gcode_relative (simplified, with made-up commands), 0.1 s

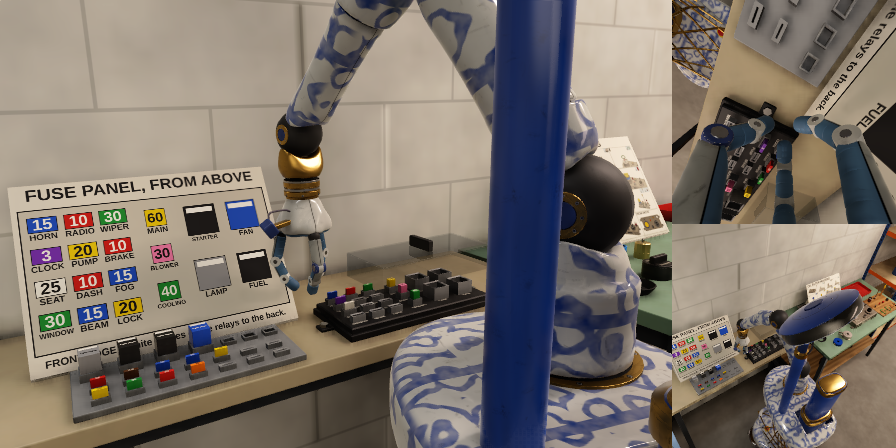R 432 210 84, 1 -1 -100, 98 19 0, 25, tips 0 -21 147, 17 11 146, -17 11 146. Base. Camera -384 394 376, 94 -27 -22, -29 -96 -3

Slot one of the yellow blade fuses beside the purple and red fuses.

G91 G1 X-10.9 Y19.8 Z-0.1 A0.0 B0.0 C0.0 S25.3
